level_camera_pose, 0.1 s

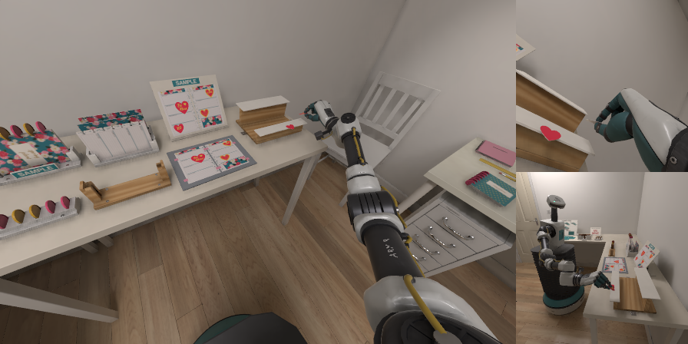R 252 360 741, -34 54 77, -22 -84 50, 0, tips 15 39 124, 17 51 125, 7 44 66, -10 41 59, -22 40 53. Base. Head -26 34. Camera 1262, 7 71 70, 100 -9 0
R563590435466554577478416550000t500500500i500500500m500500500r500500500l500500500 B500500500 E500500

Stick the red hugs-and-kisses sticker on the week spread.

R563590435466554577478416549000t501504499i501495498r500499500 B499500501 E501500
